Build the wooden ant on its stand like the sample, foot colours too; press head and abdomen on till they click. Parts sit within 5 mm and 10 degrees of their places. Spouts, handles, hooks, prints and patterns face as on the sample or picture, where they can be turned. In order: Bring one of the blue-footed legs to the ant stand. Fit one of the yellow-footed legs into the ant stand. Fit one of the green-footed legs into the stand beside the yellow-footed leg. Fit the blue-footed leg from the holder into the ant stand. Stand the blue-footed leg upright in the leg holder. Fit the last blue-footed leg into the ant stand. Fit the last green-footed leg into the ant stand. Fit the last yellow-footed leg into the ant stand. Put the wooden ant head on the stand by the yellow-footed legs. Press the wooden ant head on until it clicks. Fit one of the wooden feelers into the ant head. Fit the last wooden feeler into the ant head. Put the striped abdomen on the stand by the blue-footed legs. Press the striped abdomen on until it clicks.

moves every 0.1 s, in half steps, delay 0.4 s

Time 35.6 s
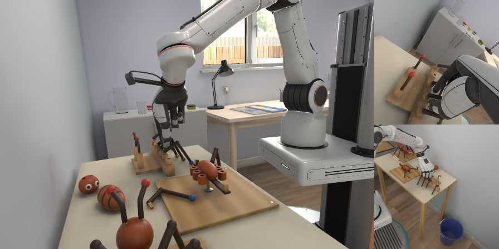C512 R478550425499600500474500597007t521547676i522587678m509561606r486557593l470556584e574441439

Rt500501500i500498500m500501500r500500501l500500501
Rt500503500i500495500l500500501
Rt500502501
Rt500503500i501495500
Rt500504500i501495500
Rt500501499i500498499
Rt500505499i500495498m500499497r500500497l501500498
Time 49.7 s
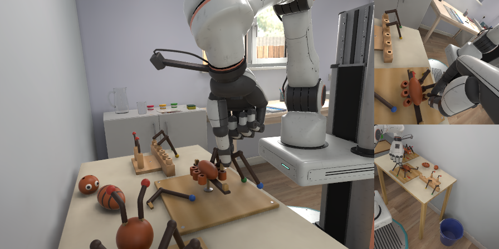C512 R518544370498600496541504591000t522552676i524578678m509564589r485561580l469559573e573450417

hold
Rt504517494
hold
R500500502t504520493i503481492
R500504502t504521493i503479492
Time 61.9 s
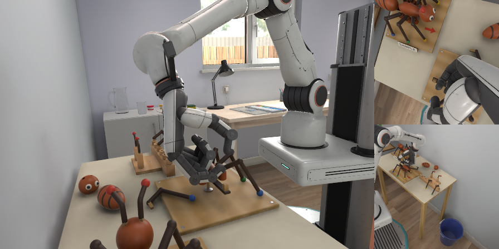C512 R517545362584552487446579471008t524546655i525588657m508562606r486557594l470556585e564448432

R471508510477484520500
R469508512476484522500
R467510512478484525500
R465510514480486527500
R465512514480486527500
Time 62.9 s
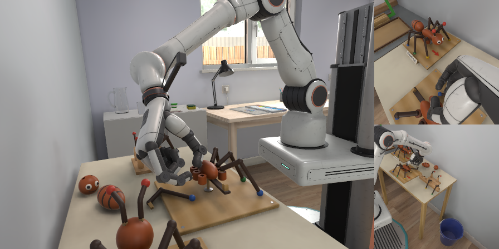C512 R498552367562577486443533425008t524546655i525587657m508562606r486557594l470556585e560448438

R458510525492492534500
R464514522494492528500
R475516516497494518500
R491518507499498510500
R504518502
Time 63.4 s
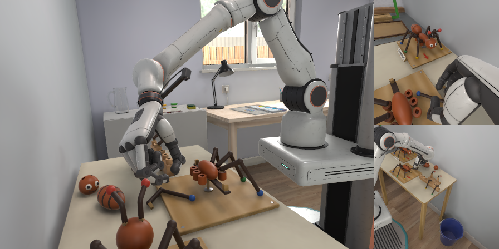C512 R485557372539591483446507416008t524546655i525587657m508562606r486557594l470556585e560448441

R506510498
hold
hold
R502498502
hold
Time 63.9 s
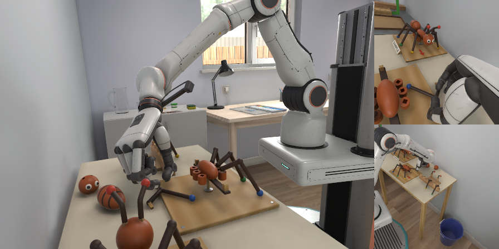C512 R480562375528594482448499414008t524546655i525587657m508562606r486557594l470556585e559448442

R504502500
R506508498
R508516497
R510520497502502502500t500503500i500497500
R510516499t500502499i500498499m500500499r500500499
R506510498t500504498i500496498m501500496r500500496l501501497
R502504500t500499500i500499500m501500500r500500501l501500500
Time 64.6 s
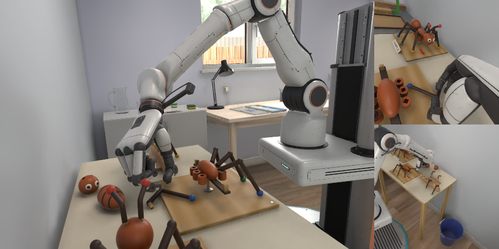C512 R481563374528594482448499414008t524546655i525587657m508562606r486557594l470556585e558449442

Rt500501500i500498500m500500499r500501500l500500499
Rt500502500i500497499m500500496r500501496l500500496
Rr500500496l501500496
Rt500501500i500498500m500500495r500500496l501501496
Rt500501500i500499500m500500496r500501496l500501497
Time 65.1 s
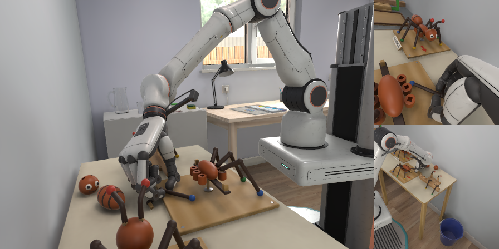C512 R482567373527595483448500415003t524549653i525584656m509562603r486557592l470556583e558449441

Rt500502500i500499500m500500496r500501496l500501497
Rt500503499i500498499m500500496r500501496l500501497
Rt500503499i500497499m500500496r499501496l500501497
Rm500501496l500501497
R502498502t500502500i500498500m500501497r500501497l500501498
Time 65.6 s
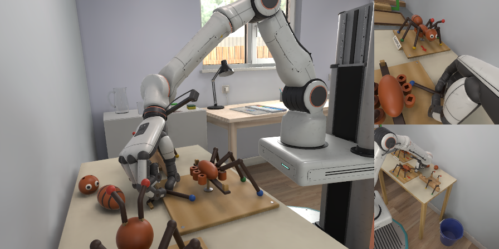C512 R482567373527595483448499415000t525551654i526581655m509562597r486558587l470557578e558449441

Rm500502498r500502498
Rm500501499
Rt500502500i500498500
hold
Rt500503499i500497499
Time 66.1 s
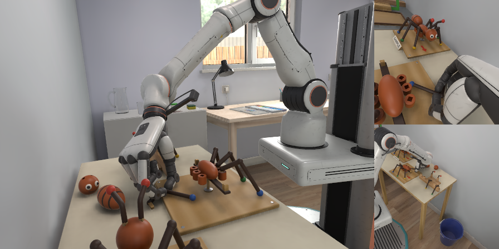C512 R482567373527595483448499415000t524553653i526579655m509563591r486559581l469559574e558449441

Rt501505498i501495498
R502494502t501506498
R502490502t501507497i501494497r500501499l500500499
R502486500m500500499
R502484500
R502484500
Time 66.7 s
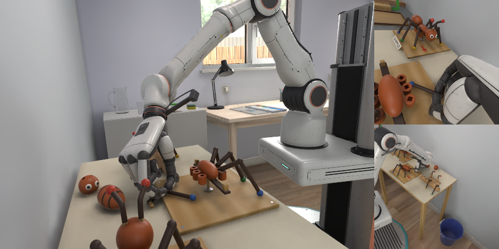C512 R482567373527595483448499415000t524554654i526578656m509564590r486561580l469559573e558449441

R500486502
R500488502
hold
hold
hold
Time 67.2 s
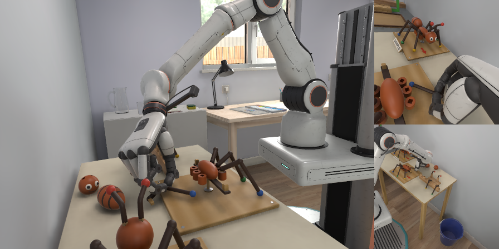C512 R482564373527595483448499415000t525555654i526578656m509564589r486561580l468559572e560448441

R502486500
R502470500
R500450502
R500438502
R500430502
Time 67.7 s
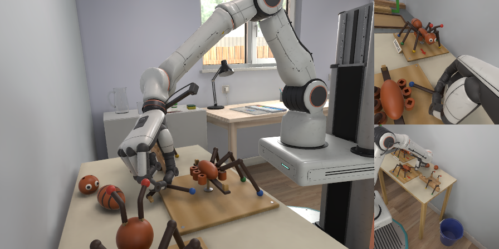C512 R482563373527595483448500415000t525555654i526578656m509564589r486561580l468559572e560448442

R502428500
R502428500498498498500
R500428500
R500428502
R502430502
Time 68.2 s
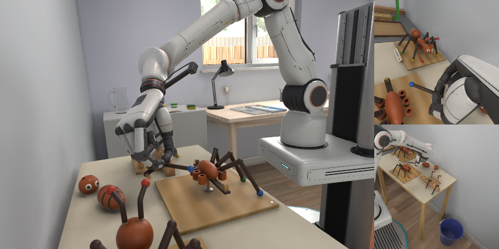C512 R482548373527595483447499415000t525555654i526578656m509564589r486561580l468559572e566444443

R506434502502500500500
R514446505506498500500
R527476512516494499500
R541512519526492498500
R549528523532492500500
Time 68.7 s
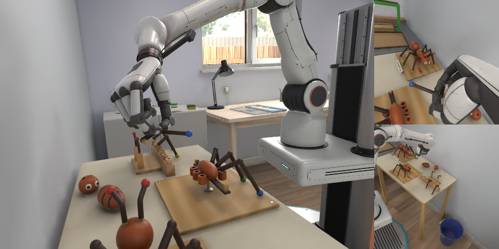C512 R482529373527595482448499415000t525555654i526578656m509564589r486561580l468559572e572441445

R550528529536490502500
R546524535536490504500
R539522539536492506500
R533516540536492508500
R529510542535492510500
